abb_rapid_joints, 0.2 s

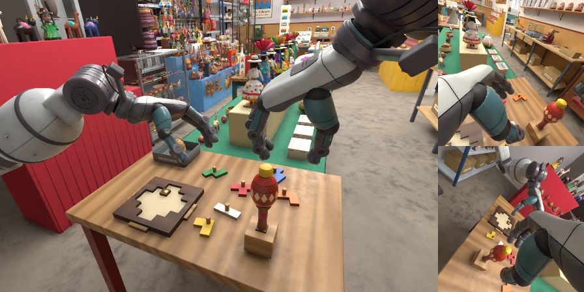R joints -19 116 40 113 -47 47 108, 632 -277 277, 21 -1 -98, -3 100 -1, 59, tips 21 19 153, 34 98 155, 9 98 154. L joints 67 34 -44 122 45 -65 73, 665 -60 220, -6 -70 -71, -100 8 0, 78, tips 22 -8 154, 34 -107 155, 9 -107 155. Torso joints 445. Base. Camera 275 -347 470, 77 45 -46, 48 -87 -4
T_ROB_R: MoveAbsJ [-19.3,115.8,39.8,112.9,-46.7,47.3,107.8], vmax, fine, tool0;
T_ROB_R: g_MoveTo 58.5;
T_ROB_R: Set_thumb [20.7,18.7,152.8];
T_ROB_R: Set_index [34.0,97.5,154.6];
T_ROB_R: Set_middle [9.0,97.8,154.2];
T_ROB_L: MoveAbsJ [66.6,33.8,-43.6,121.5,45.4,-64.8,73.3], vmax, fine, tool0;
T_ROB_L: g_MoveTo 78.2;
T_ROB_L: Set_thumb [21.7,-8.3,153.7];
T_ROB_L: Set_index [34.0,-106.9,154.7];
T_ROB_L: Set_middle [9.0,-106.8,154.9];
Set_torso [444.8];
Set_base [0.0,0.0,0.0];

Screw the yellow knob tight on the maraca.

T_ROB_R: MoveAbsJ [-14.1,108.2,37.5,117.1,-53.5,47.5,103.6], vmax, fine, tool0;
T_ROB_R: g_MoveTo 59.3;
T_ROB_R: Set_thumb [20.8,18.1,152.8];
T_ROB_R: Set_index [34.1,97.8,154.5];
T_ROB_R: Set_middle [9.0,98.1,154.1];
T_ROB_L: MoveAbsJ [66.7,33.8,-43.6,121.6,45.3,-64.9,73.4], vmax, fine, tool0;
T_ROB_L: g_MoveTo 78.4;
T_ROB_L: Set_thumb [21.8,-7.5,153.7];
T_ROB_L: Set_index [34.0,-107.1,154.7];
T_ROB_L: Set_middle [9.0,-107.0,154.9];
Set_base [-0.1,0.1,0.0];
